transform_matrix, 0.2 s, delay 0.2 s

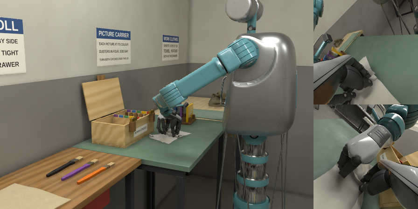R 479 -34 18, 0 0 -100, 25 97 0, 0, tips 15 36 125, 21 51 126, 2 50 125. L 409 -16 18, 1 -1 -100, 26 97 0, 0, tips 15 -37 125, 20 -52 126, 6 -50 126. Base. Camera -145 1436 465, 41 -89 -18, -91 -42 1
right matrix: -0.968 0.251 -0.003 0.479 0.251 0.968 0.003 -0.034 0.004 0.003 -1.000 0.018; gripper: 0.000; thumb: 0.015 0.036 0.125; index: 0.021 0.051 0.126; middle: 0.002 0.050 0.125
left matrix: -0.966 0.257 0.005 0.409 0.257 0.966 -0.005 -0.016 -0.006 -0.004 -1.000 0.018; gripper: 0.000; thumb: 0.015 -0.037 0.125; index: 0.020 -0.052 0.126; middle: 0.006 -0.050 0.126
base: 0.000 0.000 0.000

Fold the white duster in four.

right matrix: -0.968 0.252 -0.002 0.480 0.252 0.968 0.002 -0.035 0.002 0.002 -1.000 0.023; thumb: 0.019 0.069 0.109; index: 0.018 0.029 0.115; middle: 0.005 0.040 0.119
left matrix: -0.967 0.256 0.003 0.408 0.256 0.967 -0.005 -0.015 -0.004 -0.004 -1.000 0.024; thumb: 0.020 -0.072 0.108; index: 0.019 -0.031 0.115; middle: 0.005 -0.038 0.119
